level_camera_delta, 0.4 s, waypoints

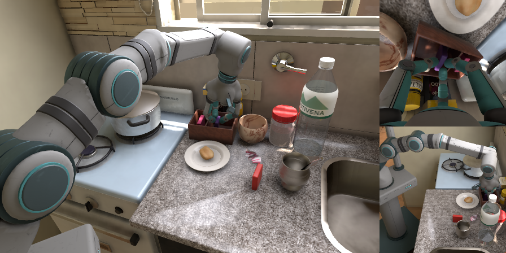R 52 530 795, -19 95 23, -89 -26 37, 15, tips 0 -22 178, 12 7 178, -13 9 178. Camera 608, -5 58 81, 100 9 0

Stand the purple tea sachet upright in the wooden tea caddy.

R499504495509503498485t500502499i498497499m501499500
